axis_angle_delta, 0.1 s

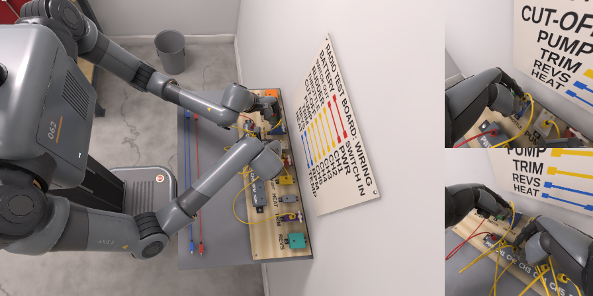R 603 30 68, -37 49 -79, 93 22 -29, 0, tips 13 36 123, 24 56 125, 6 45 63, -14 43 56. L 673 110 85, 45 -43 -78, -55 -82 13, 0, tips 18 -37 124, 25 -59 125, 6 -45 63, -14 -43 56. Base. Camera 418 -299 850, 7 38 -92, 100 -7 5

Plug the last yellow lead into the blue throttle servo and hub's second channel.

right position: 0.1 0.1 -0.1; rotation: -0.62 0.78 0.00 3.2; gripper: 0.0; thumb: 0.5 1.1 -0.4; index: -0.1 -1.1 -0.5; middle: 0.0 0.0 0.0; ring: 0.0 0.0 0.0
left position: 0.0 0.0 -0.1; rotation: 0.68 0.74 -0.04 0.7; gripper: 0.0; thumb: 0.3 -1.3 -0.4; index: -0.1 1.3 -0.4; middle: 0.0 0.0 0.1; ring: 0.0 0.0 0.0
base: 0.0 0.0 0.0
